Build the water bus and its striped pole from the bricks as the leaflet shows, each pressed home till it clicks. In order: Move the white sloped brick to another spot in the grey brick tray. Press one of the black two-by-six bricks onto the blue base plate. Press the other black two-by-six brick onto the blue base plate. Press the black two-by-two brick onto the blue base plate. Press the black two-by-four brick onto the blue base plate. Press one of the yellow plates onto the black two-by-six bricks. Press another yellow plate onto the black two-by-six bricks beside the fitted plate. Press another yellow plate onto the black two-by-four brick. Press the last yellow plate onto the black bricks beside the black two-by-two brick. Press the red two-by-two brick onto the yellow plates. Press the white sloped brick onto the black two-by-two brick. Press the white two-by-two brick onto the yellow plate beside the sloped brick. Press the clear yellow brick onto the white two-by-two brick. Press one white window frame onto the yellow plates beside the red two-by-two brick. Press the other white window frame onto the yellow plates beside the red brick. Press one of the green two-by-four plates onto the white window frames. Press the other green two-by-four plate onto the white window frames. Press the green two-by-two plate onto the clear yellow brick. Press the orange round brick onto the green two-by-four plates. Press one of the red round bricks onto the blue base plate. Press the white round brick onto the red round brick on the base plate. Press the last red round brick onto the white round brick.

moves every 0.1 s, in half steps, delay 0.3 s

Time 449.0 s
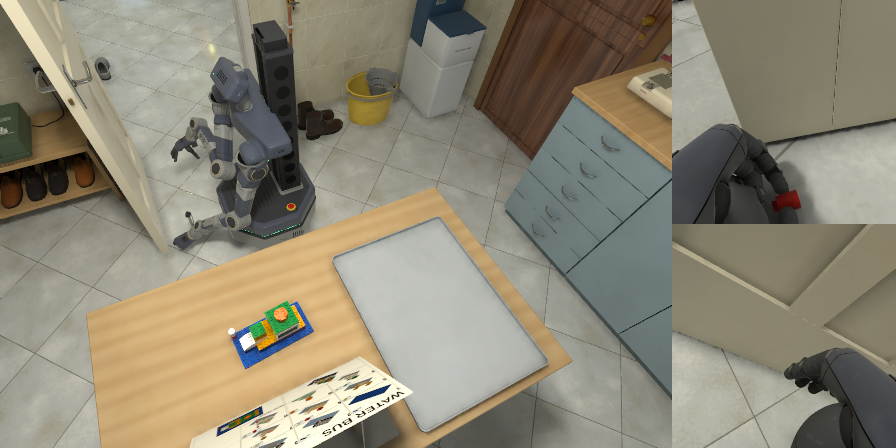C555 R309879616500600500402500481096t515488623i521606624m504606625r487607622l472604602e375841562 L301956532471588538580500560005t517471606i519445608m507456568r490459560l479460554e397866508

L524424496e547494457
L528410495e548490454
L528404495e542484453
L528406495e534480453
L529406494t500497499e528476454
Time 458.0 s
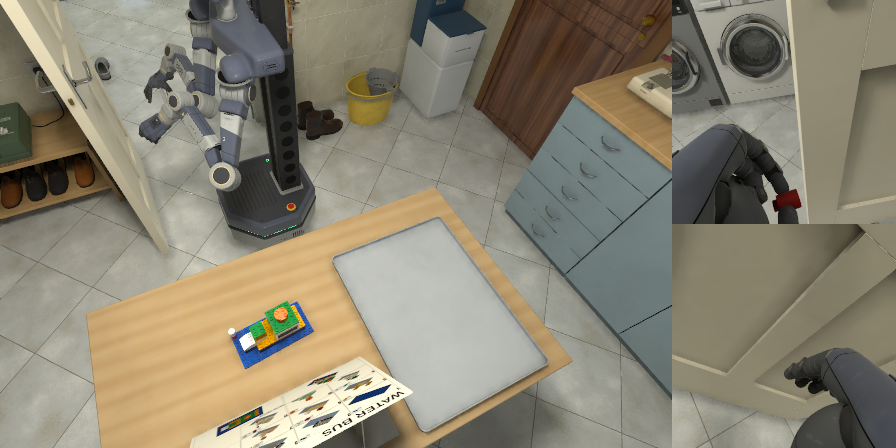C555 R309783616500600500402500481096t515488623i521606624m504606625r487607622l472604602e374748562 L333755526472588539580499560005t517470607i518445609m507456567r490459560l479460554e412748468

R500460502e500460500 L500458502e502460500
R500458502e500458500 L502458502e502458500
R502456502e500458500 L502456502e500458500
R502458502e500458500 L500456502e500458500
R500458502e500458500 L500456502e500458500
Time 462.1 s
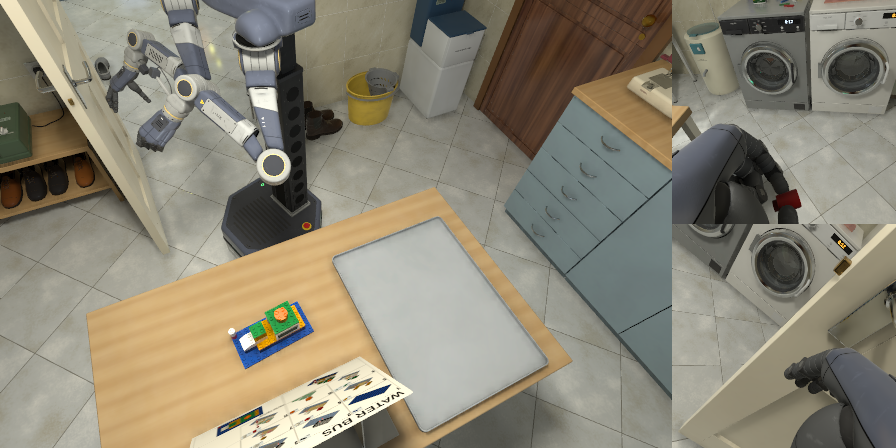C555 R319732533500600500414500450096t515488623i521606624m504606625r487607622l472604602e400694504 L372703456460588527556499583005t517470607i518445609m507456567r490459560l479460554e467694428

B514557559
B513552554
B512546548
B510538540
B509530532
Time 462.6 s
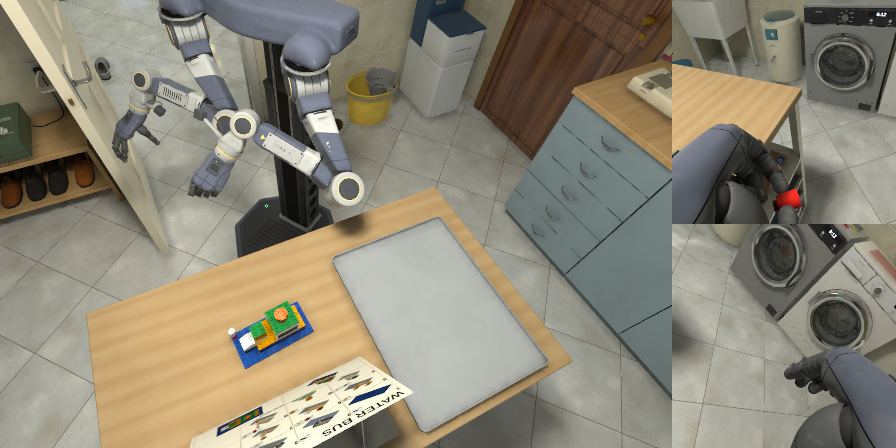C555 R345731476500600500429500430096t515488623i521606624m504606625r487607622l472604602e430694468 L415703414455588517533499594005t517470607i518445609m507456567r490459560l479460554e514694411

B506522523
B504513514
hold
hold
hold
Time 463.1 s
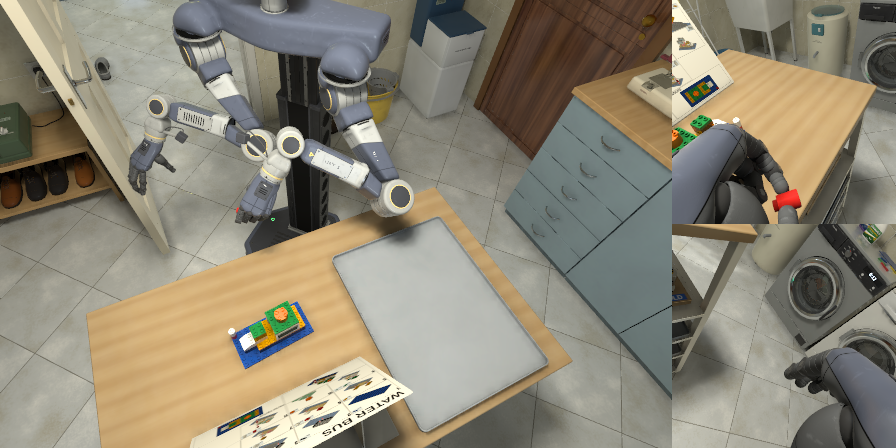C555 R366731447500600500439500420096t515488623i521606624m504606625r487607622l472604602e451694451 L444703396453588510519499598005t517470607i518445609m507456567r490459560l479460554e542694406

hold
hold
hold
hold
hold
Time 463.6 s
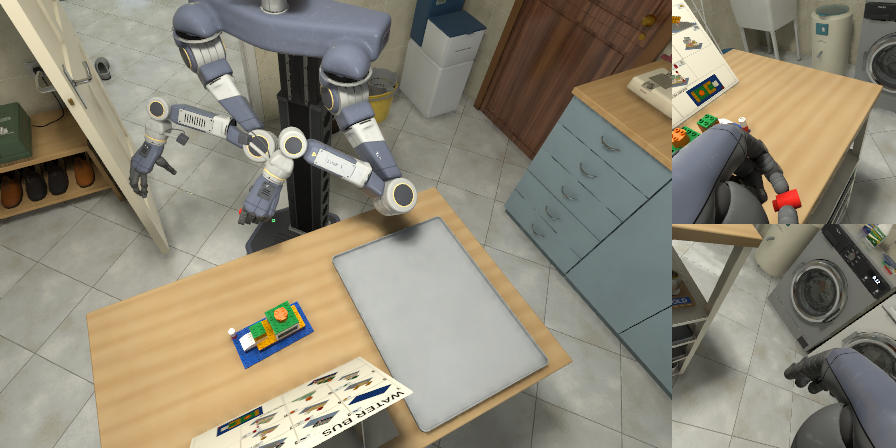C555 R367732446500600500440500420096t515488623i521606624m504606625r487607622l472604602e452694450 L445703395453588509519500598005t517470607i518445609m507456567r490459560l479460554e544694406

L498500502
L497504494497502496500
L493508485494504491500
L489512474489508486500
L487516466486510482500
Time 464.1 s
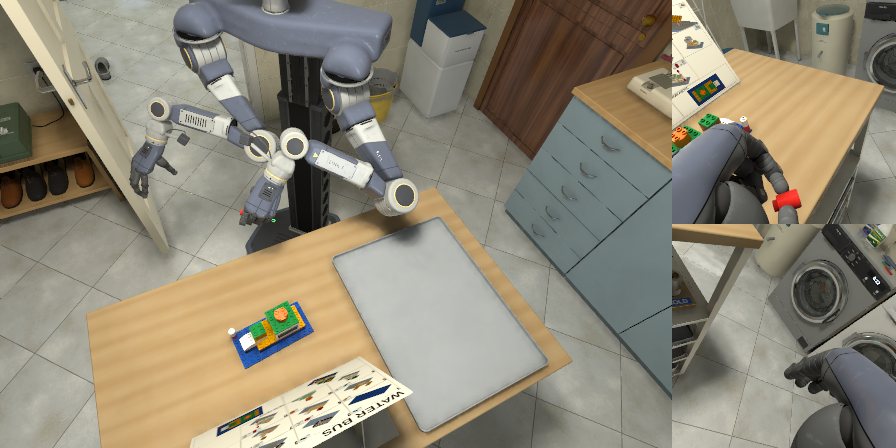C555 R367731445500600500440500420096t515488623i521606624m504606625r487607622l472604602e452694450 L445703395453588509518499598005t517470607i518445609m507456567r490459560l479460554e544694407

L484520460486512480500
L484522458486514478500e484468468
L484524458483514477500e482466469
L484524458481514477500e478470472
L484522460483514477500
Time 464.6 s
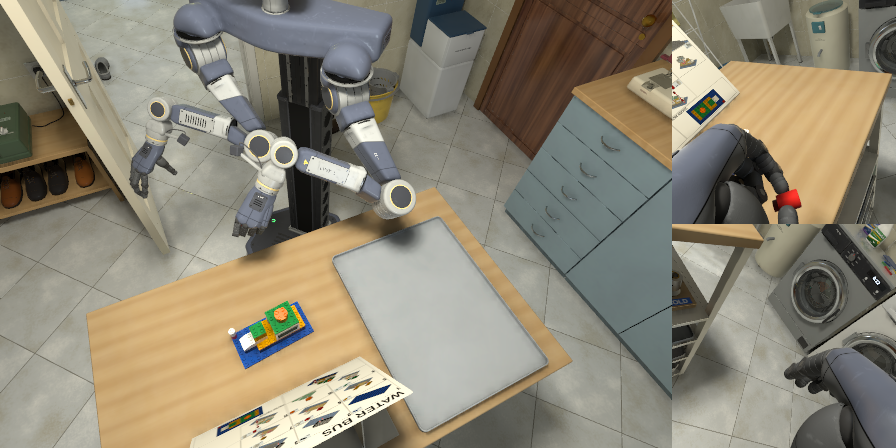C555 R367731445500600500440500420096t515488623i521606624m504606625r487607622l472604602e452694450 L443708386466594504527506596005t517470607i518445609m507456567r490459560l479460554e540689401

L487522462484512479500
L487522462484512479500
L485524464483514477500t499500499i501504497
L485524466481514477500
L488524468483514477500e472476481
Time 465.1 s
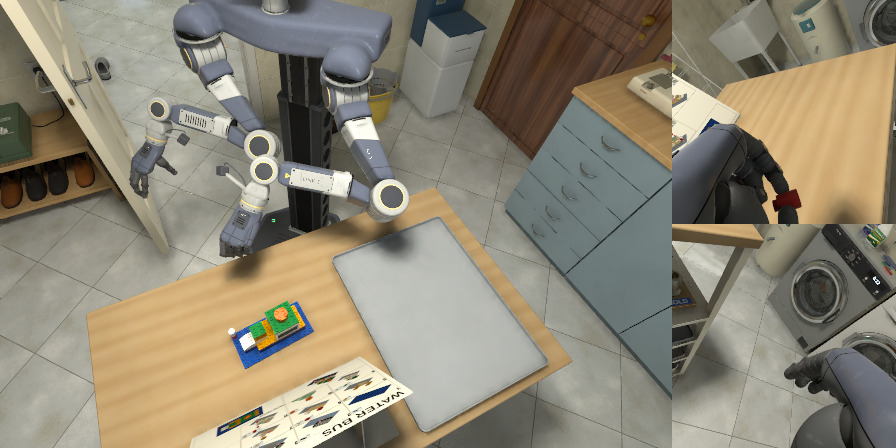C555 R367731445500600500440500420096t515488623i521606624m504606625r487607622l472604602e452694450 L440715374487599492541513590005t517470607i518445609m507456567r490459560l479460554e534681393

L488522468483512477500e468476482
L488524470484512479500e469482486
L489524472484514479500
L489524474483514477500
L489524476483514477500
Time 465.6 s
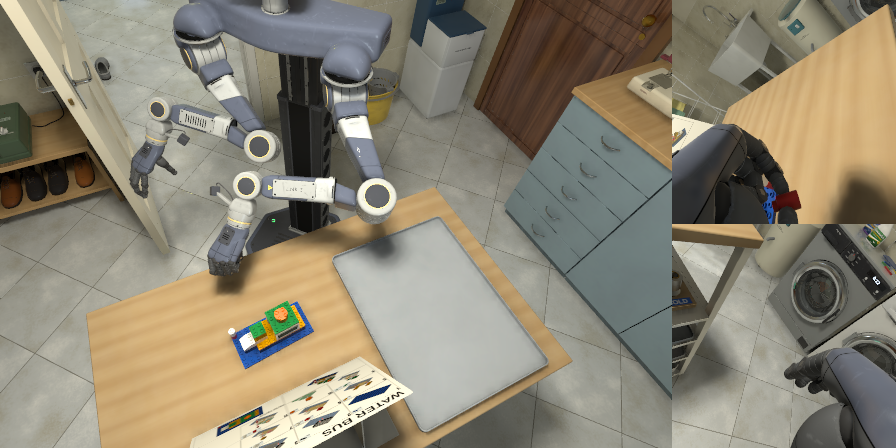C555 R367731445500600500440500420096t515488623i521606624m504606625r487607622l472604602e452694450 L437722363508597477556515582005t517471606i519445608m507456567r490459560l479460554e526675388

L489524476484514479500
L492524477484514479500
L492524479483514477500
L493524483483514477500e466488494
L493524485483514477500
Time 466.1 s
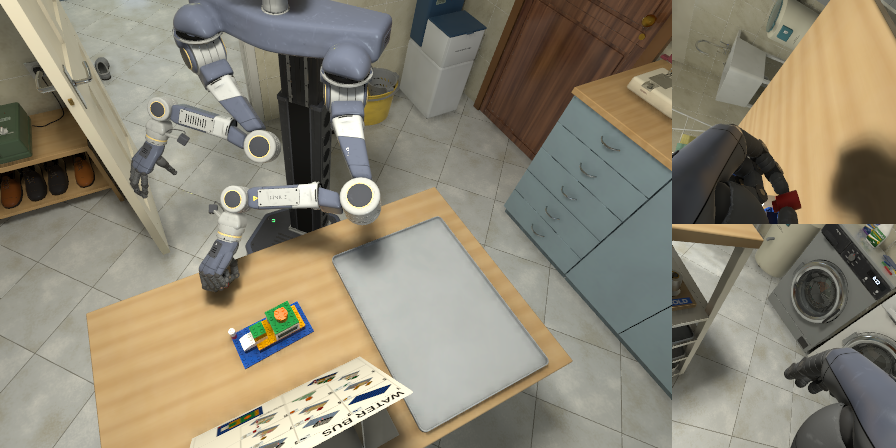C555 R367731445500600500440500420096t515488623i521606624m504606625r487607622l472604602e452694450 L434729354524589460569513571005t517471606i519445608m507456567r490459560l479460554e518672385

L493524485482514479500
L494524489484512479500
L497522493486512478500
L497520494486512482500
L498516498489508486500
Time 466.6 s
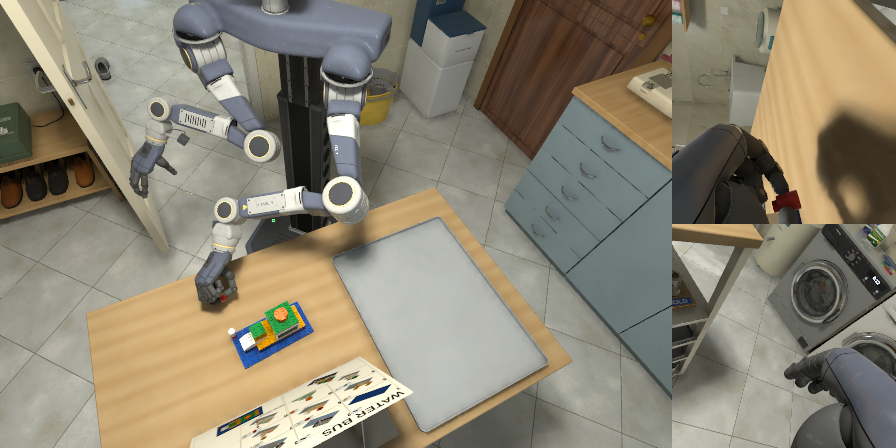C555 R367732445500600500440500420096t515488623i521606624m504606625r487607622l472604602e452694450 L432735348536574443580507559005t517471606i519445608m507456567r490459560l479460554e509671384

L500510500492506489500
L500508502
L500508502
L500508502
hold
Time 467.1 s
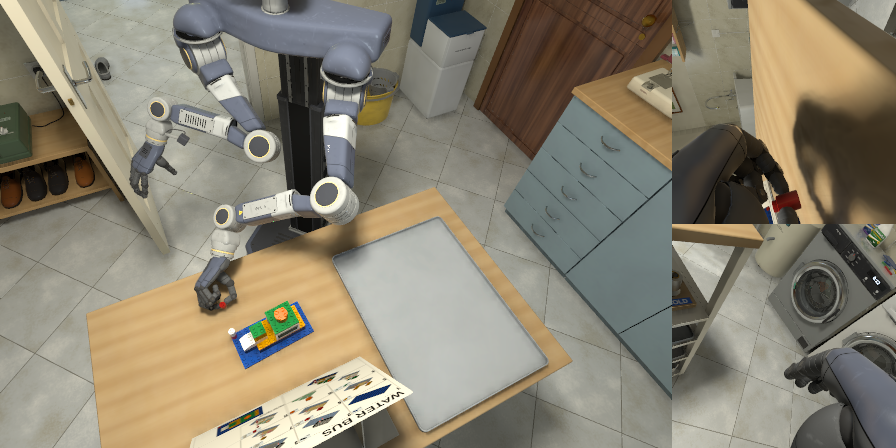C555 R367732445500600500440500420096t515488623i521606624m504606625r487607622l472604602e452694450 L432740346541561432586500551005t517471606i519445608m507456567r490459560l479460554e503672385

hold
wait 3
L501498504
hold
L501500504
hold
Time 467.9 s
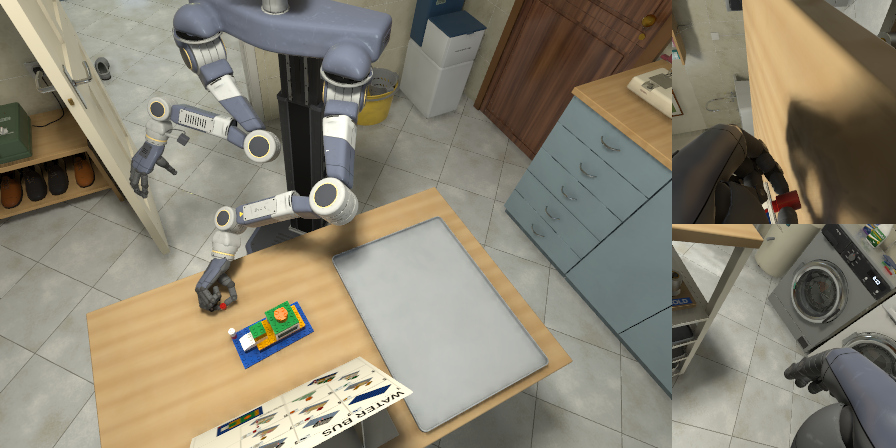C555 R367731445500600500440500420096t515488623i521606624m504606625r487607622l472604602e452694450 L432742346541561432586500551005t517471606i519445608m507456567r490459560l479460554e503673385

hold
L500500502
L500504502
L500504502
L500502502
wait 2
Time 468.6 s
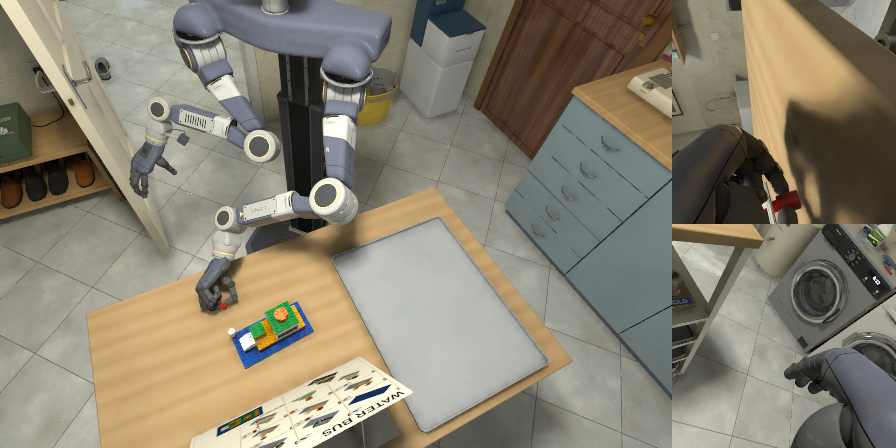C555 R367731445500600500440500420096t515488623i521606624m504606625r487607622l472604602e452694450 L432742346541561432586500551005t517471606i519445608m507456567r490459560l479460554e503674385

Lt500498499i500503499
hold
Li500502499
Lt500500499i500501500
Lt500501500i500500499
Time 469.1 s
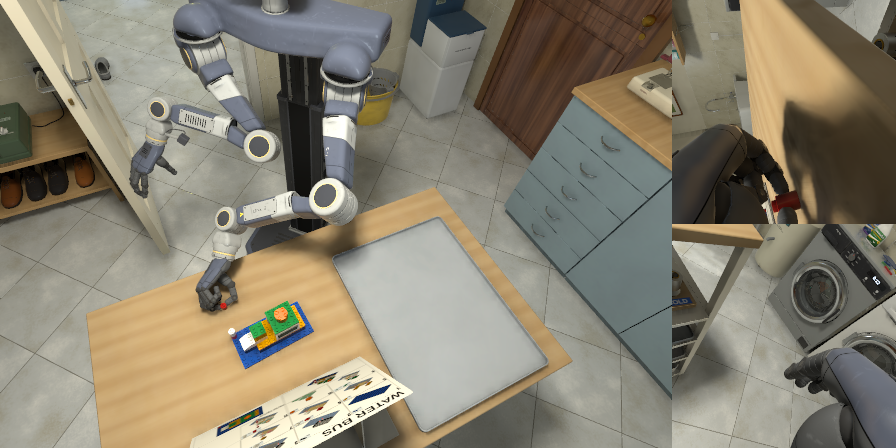C555 R367731445500600500440500420096t515488623i521606624m504606625r487607622l472604602e452694450 L432743346541561432586500551005t517471606i519445608m507456567r490459560l479460554e503674385

Lt500503500i500498499
Lt500504500i500496499
Lt499505501i499495500
Lt499506500i498488500m500500502r500500502l500500502
Lt500502500m500500505r500502503
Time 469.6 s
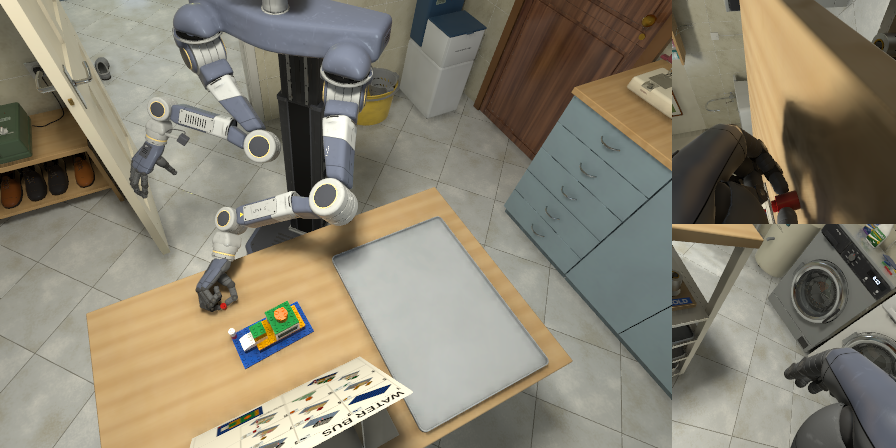C555 R367732445500600500440500420096t515488623i521606624m504606625r487607622l472604602e452694450 L432743346541561432586500551007t517472606i519444608m507456568r490459560l479460554e503674385

Lt501498500i499493500m499500505r500502503
Lm499500504r500501503l500500502
hold
Ll500500502
Lm500500501r500499502
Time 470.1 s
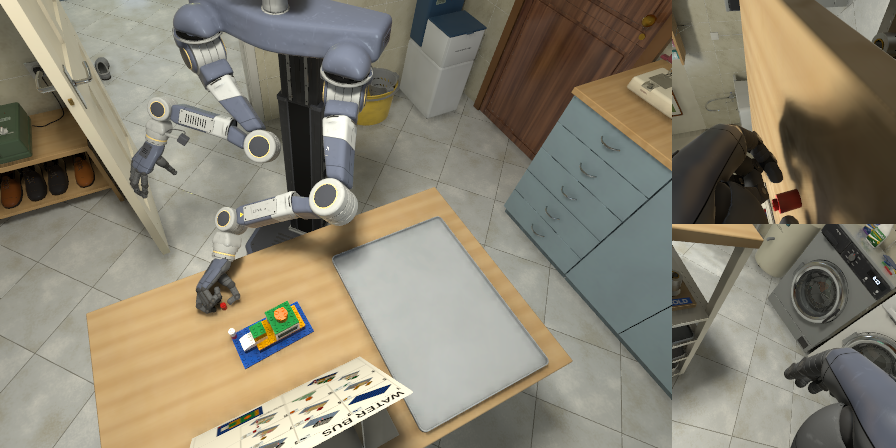C555 R367731445500600500440500420096t515488623i521606624m504606625r487607622l472604602e452694450 L432743346541561432586500551018t516477606i517432608m507457572r490460563l478460556e503674385

L502498502
L505498503l500501501e500494498
L505498505505500503500e506492497
L505498505509498506500
L504498501514496512500l501500500
L502498500517496515500
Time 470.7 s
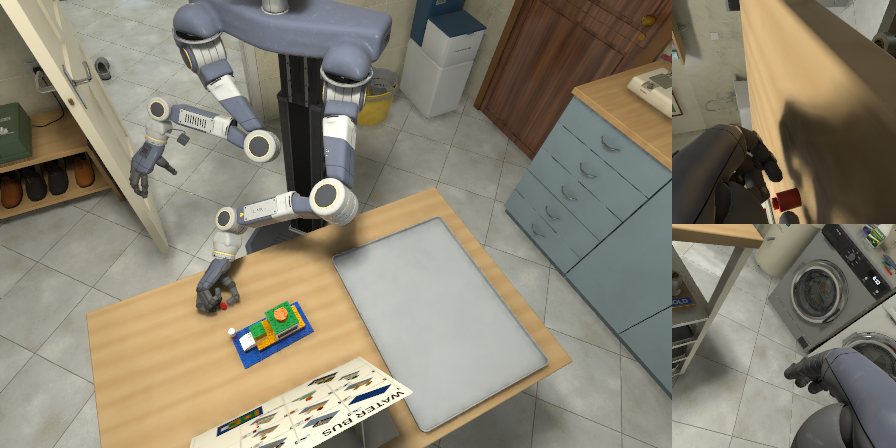C555 R367731445500600500440500420096t515488623i521606624m504606625r487607622l472604602e452694450 L432743346541561432586500551016t517475607i517431608m506457574r490460566l478460559e503673385

L502498500519496517500
L502498500521496516500
L502498500521496516500
L502498500519496517500
L500498502519496517500e522496500
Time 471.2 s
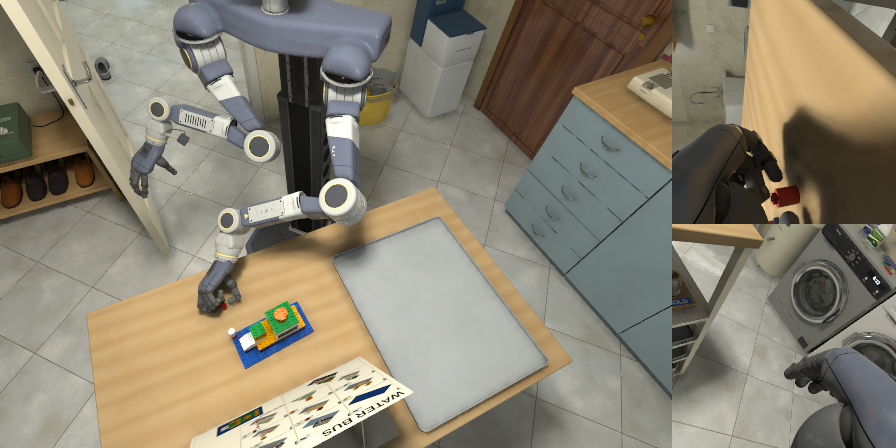C555 R367731445500600500440500420096t515488623i521606624m504606625r487607622l472604602e452694450 L433743347535574442584502554016t517475607i517431608m506457574r490460566l479460559e509673385

L500498502519496517500
L502496500519494517500
L502498500521496516500
L502500500521496516500
L502500500519496515500
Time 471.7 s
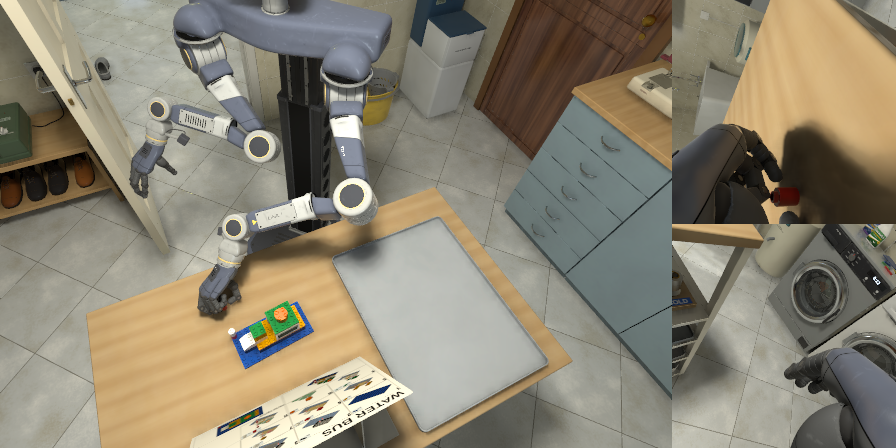C555 R367732445500600500440500420096t515488623i521606624m504606625r487607622l472604602e452694450 L433744347524588459582504558016t517475607i517431608m506457574r490460566l479460559e516673385

L502500502515496513500
L502498502510498510500
L500498502507498505500
hold
hold
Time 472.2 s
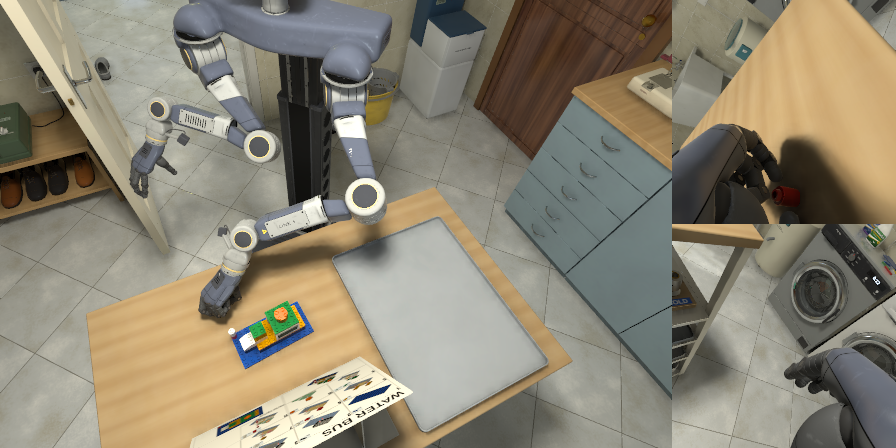C555 R367731445500600500440500420096t515488623i521606624m504606625r487607622l472604602e452694450 L433744347512597477578505562016t517475607i517431608m506457574r490460566l479460559e522674386

hold
Lt501495500i501505500
hold
Li501505500
Li500505500
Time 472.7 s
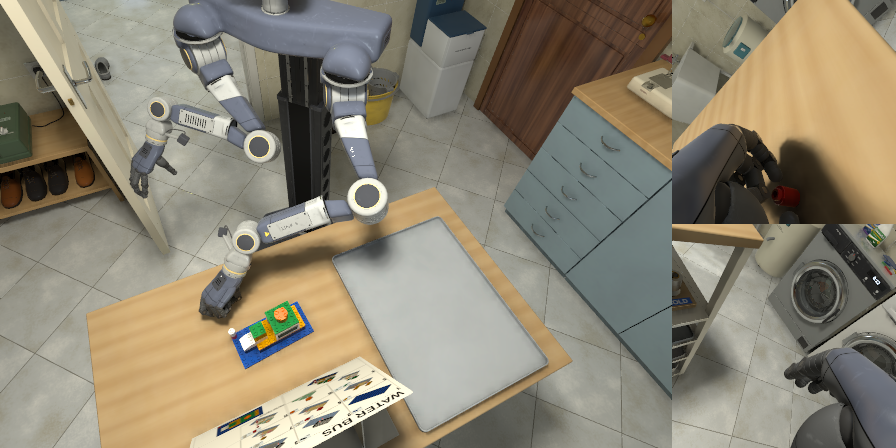C555 R367731445500600500440500420096t515488623i521606624m504606625r487607622l472604602e452694450 L432744347510598480578505563016t517475607i517431608m506457574r490460566l479460559e523674387

Lt500499500i500505500
Lt500498500i501505500
Lt500497500i501505500
Lt500496500i501506500
Lt500499498i500502498r500500499
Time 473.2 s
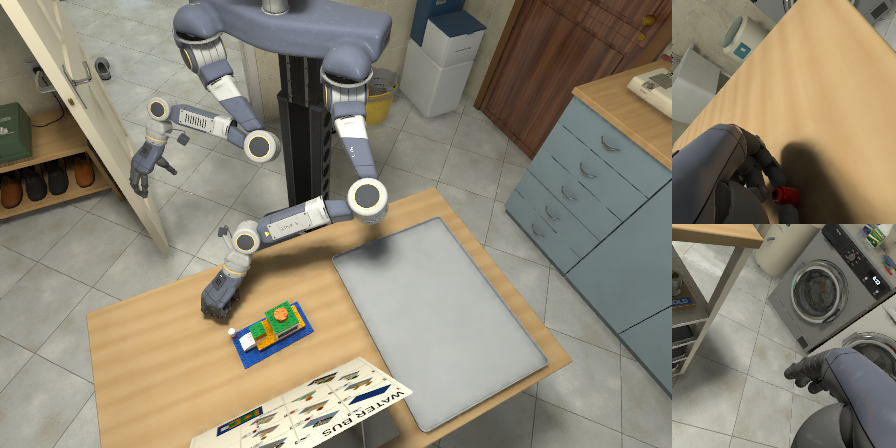C555 R367731445500600500440500420096t515488623i521606624m504606625r487607622l472604602e452694450 L432744347510598480578505563006t518470607i518439608m506457574r490460566l479460559e523674387

Lt501495497i501506496m500500497r500500497l500500498
Lt501491495i501509494
Lm500500497r500500497l501500497
Lt501490496i502510495m500500497r500500497
Lm500500497r500500497l501499498
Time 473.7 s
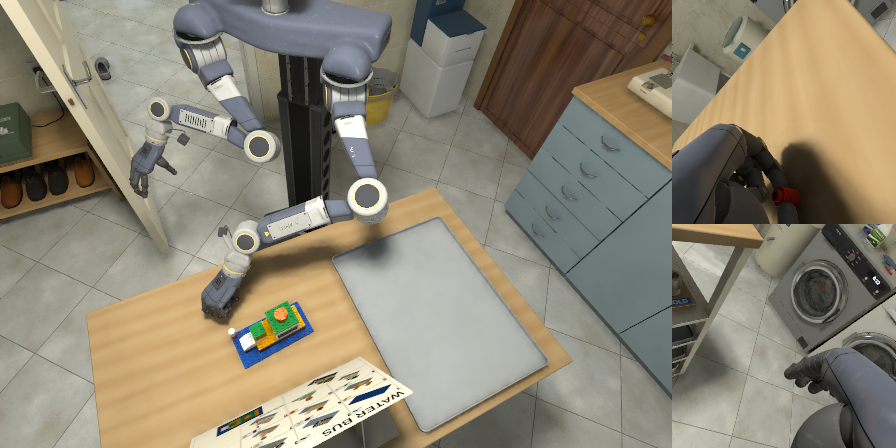C555 R367731445500600500440500420096t515488623i521606624m504606625r487607622l472604602e452694450 L432744347510598480578505563003t518468606i519442608m506457573r490460565l479460558e523674386

Lm500500497r500500497l500500498
Li502511494m500500497r500500497l500500498
hold
Lm500500497r500499497l500499498
L500496502
L500492502m500500497l500499498
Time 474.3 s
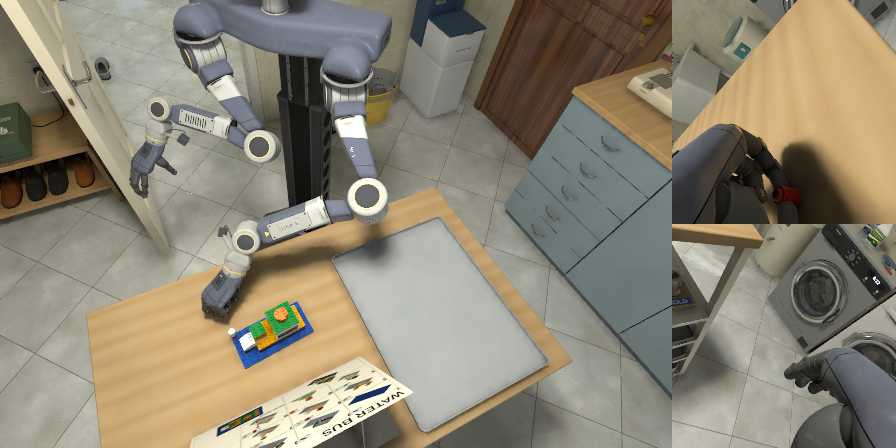C555 R367731445500600500440500420096t515488623i521606624m504606625r487607622l472604602e452694450 L432744347510598480578505563003t518467606i519442608m506456568r490460560l479460554e523674387

L500484500e499486496
L503474495m500499498r499499499l500499499e501478494
L508460488e505472493
L514452475500496500500e509470494
L520452464500494500500m500499500r500498499e507470495
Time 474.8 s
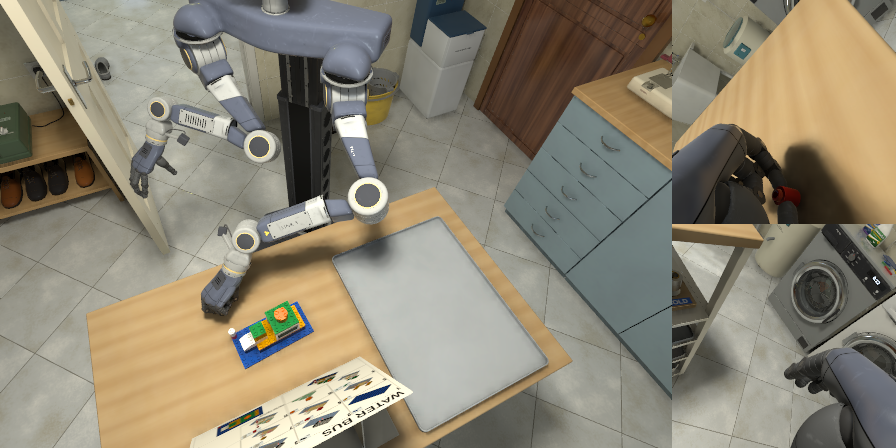C555 R367731445500600500440500420096t515488623i521606624m504606625r487607622l472604602e452694450 L433742347510598480578505563003t518467606i518442608m506456563r490459557l478459552e523672386

L523458459500492500500e509472496
L521466459498492500500
L519472462498492500500
L518476466500494500500
L516482468500496500500
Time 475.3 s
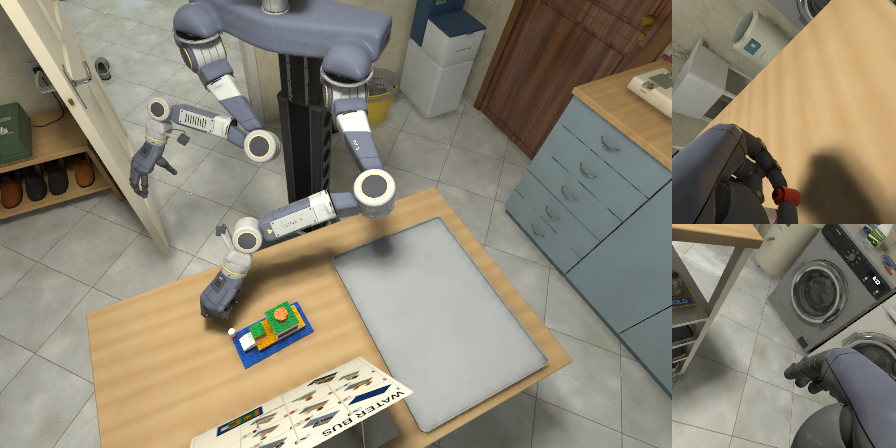C555 R367731445500600500440500420096t515488623i521606624m504606625r487607622l472604602e452694450 L437731339511598481575505566003t518467606i518442608m506455562r490457556l478458551e526664385

L515490471500496500500
L512500479
L506510491
L502512500
L500510502498498498500
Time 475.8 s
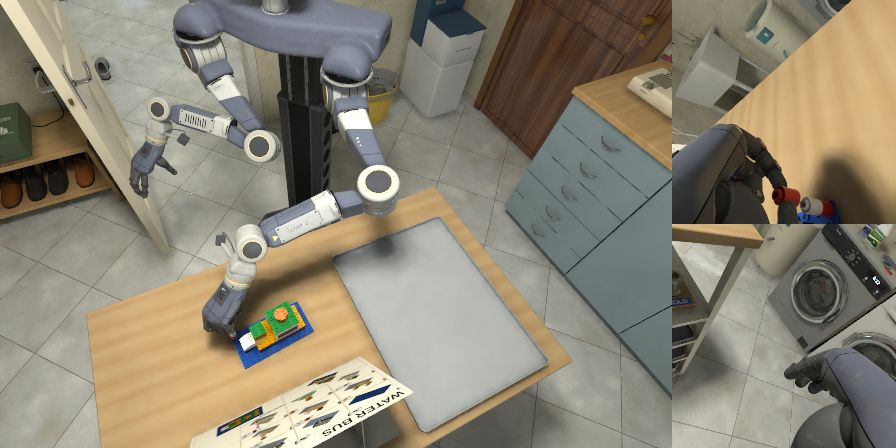C555 R367731445500600500440500420096t515488623i521606624m504606625r487607622l472604602e452694450 L442726329512598481571505570003t518467606i518442608m506455563r490457556l478458551e527662385

hold
L498502502500500500500
hold
hold
hold
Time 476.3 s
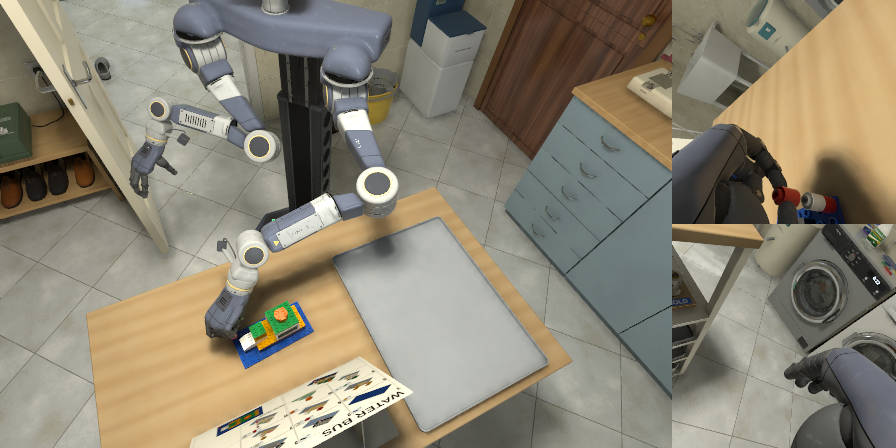C555 R367731445500600500440500420096t515488623i521606624m504606625r487607622l472604602e452694450 L442728327512597481571505571003t518467606i518442608m506455563r490457556l478458551e526663385

hold
hold
L499498504
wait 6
L500504502502500500500
L500508502504500501500
L499510504504500501500
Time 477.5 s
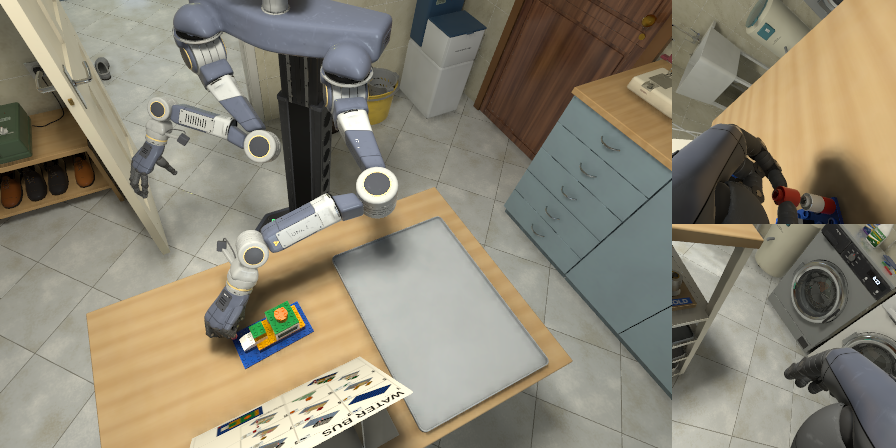C555 R367731445500600500440500420096t515488623i521606624m504606625r487607622l472604602e452694450 L442728328512597481571505570003t518467606i518442608m506455563r490457556l478458551e526663385

L500508502
hold
hold
L499498504
hold
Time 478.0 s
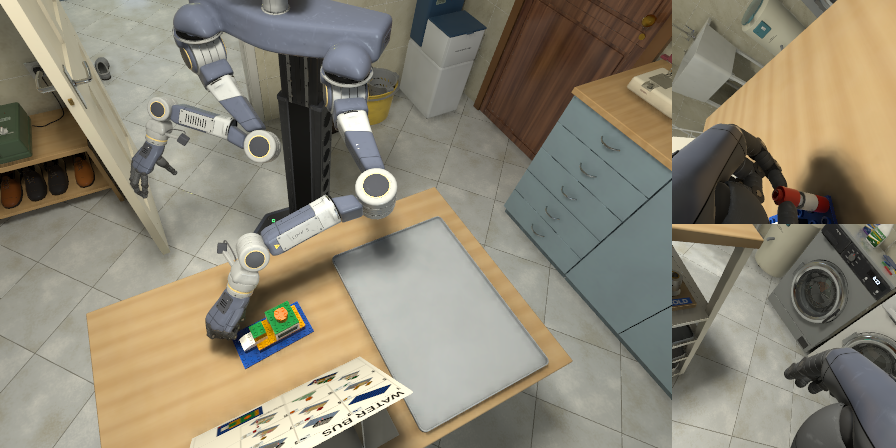C555 R367731445500600500440500420096t515488623i521606624m504606625r487607622l472604602e452694450 L442731328512598483571503571003t518467606i518442608m506455563r490457556l478458551e526664385

hold
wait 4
L500500500
hold
L500500502
L500500502e498494498
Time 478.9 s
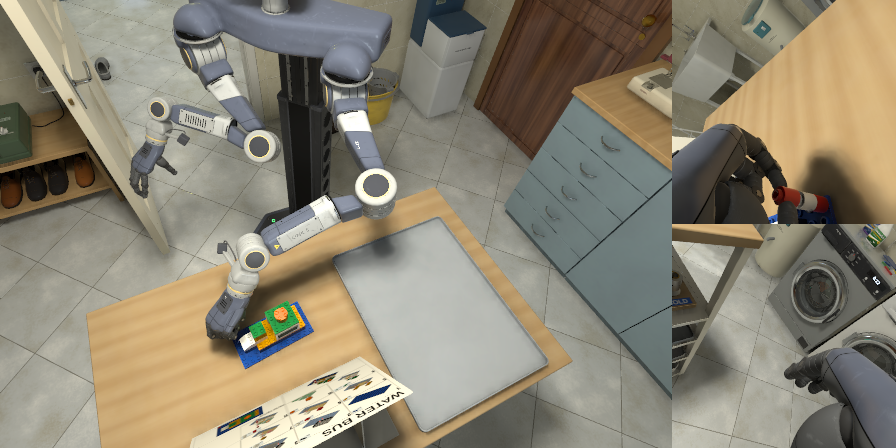C555 R367731445500600500440500420096t515488623i521606624m504606625r487607622l472604602e452694450 L442731328512598483571503571003t518467606i518442608m506455563r490457556l478458551e526665385

hold
hold
hold
hold
hold
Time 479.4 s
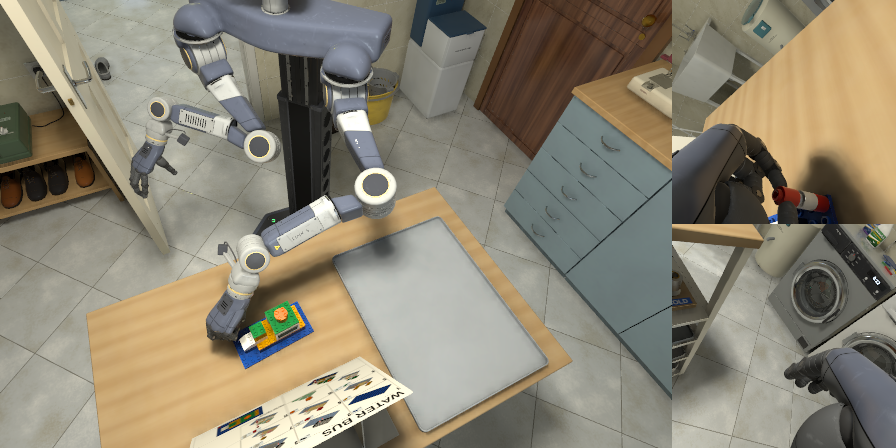C555 R367731445500600500440500420096t515488623i521606624m504606625r487607622l472604602e452694450 L442731327512598483571504571003t518467606i518442608m506455563r490457556l478458551e526664385

hold
Lt500491495
L499498504502500500500
L499500504
L500502502
hold
L500502502
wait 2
